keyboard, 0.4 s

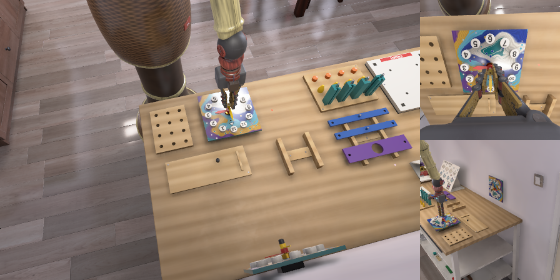R 49 791 551, 1 100 0, 97 0 24, 13. Base. Camera 884, -2 89 45, 100 3 0

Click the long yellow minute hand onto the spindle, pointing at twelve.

> f7 x6
